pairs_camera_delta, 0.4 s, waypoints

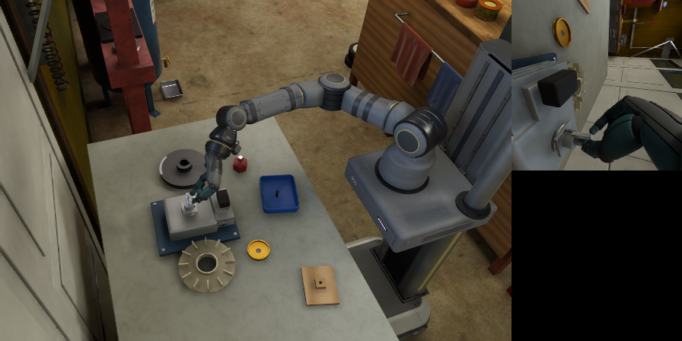R -153 64 1124, -70 63 34, 28 68 -68, 4, tips 13 27 104, 13 52 105, 5 37 61. Base. Camera 1011, 4 -65 -76

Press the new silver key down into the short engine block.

position x=+5 y=-11 z=-14 rotation rx=-2.0 ry=+6.9 rz=-7.9 thumb thumb_x=+0 thumb_y=+0 thumb_z=+0 index index_x=-1 index_y=+0 index_z=+0 middle middle_x=+0 middle_y=+0 middle_z=+1 | base forward=+0 left=+0 turn_left=+0.0
